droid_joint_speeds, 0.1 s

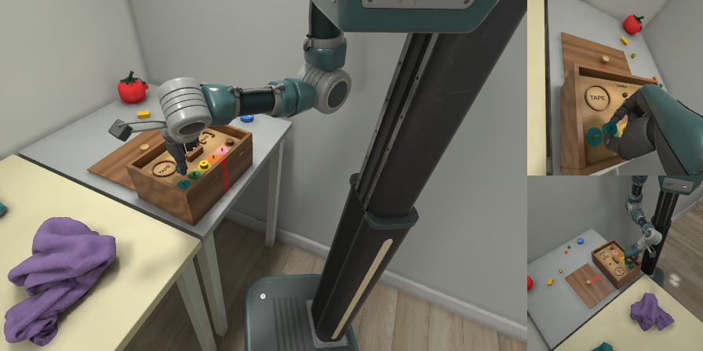R joints -12 7 -32 115 -38 -106 91, 329 -121 137, -1 0 -100, 38 -93 0, 7, tips 15 31 124, 15 61 125, 7 45 63, -10 43 56, -22 41 51. Torso joints 902. Base. Camera 190 375 550, -8 -74 -67, -100 8 3

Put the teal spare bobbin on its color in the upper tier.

[-0.02, -0.02, -0.02, -0.16, -0.01, 0.13, 0.12, 1.00, 0.000, 0.000, 0.000, 0.000, 0.000, 0.000, 0.000, 0.000, 0.000, 0.000, 0.000, 0.000, 0.000, 0.000, 0.000, 0.001, 0.000, 0.000, 0.00]
